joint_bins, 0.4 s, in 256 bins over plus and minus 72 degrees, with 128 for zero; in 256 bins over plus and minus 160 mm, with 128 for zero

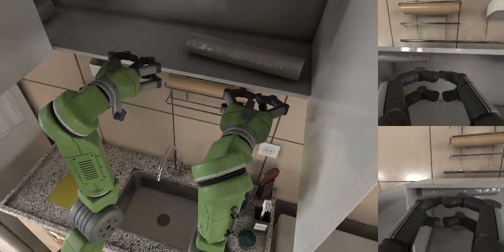R joints -2 77 53 55 126 129 43, 612 -212 1782, 99 -10 -14, 10 100 0, 0, tips 0 1 147, 18 11 109, -18 11 109, -18 -11 109. L joints -21 88 39 53 123 120 49, 630 63 1809, 99 -8 -12, 8 100 0, 0, tips 0 0 147, 18 -11 108, -18 -11 108, -18 11 108. Torso joints 827. Camera 136 -211 2155, 66 22 -72, 32 -95 0

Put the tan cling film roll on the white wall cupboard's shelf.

127 100 135 150 130 127 129 0 128 128 128 128 128 128 128 128 128 128 128 128 133 95 144 153 124 137 120 0 128 128 128 128 128 128 128 128 128 128 128 128 128
